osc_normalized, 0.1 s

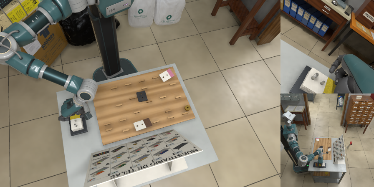R 411 -411 64, 8 -4 -100, -28 -96 2, 32, tips 16 15 108, 15 80 110, 6 45 63, -10 43 56, -22 41 51. Base. Camera 799 -317 946, -35 25 -90, 53 85 3

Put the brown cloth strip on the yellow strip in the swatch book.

[0.027, 0.040, 0.099, -0.030, -0.085, -0.085, 0.27, 0.000, 0.000, 0.000, 0.000, 0.000, 0.000, 0.000, -0.005, 0.010, 0.000, -0.002, 0.012, 0.003, -0.004, 0.009, 0.000, 0.000, 0.000]
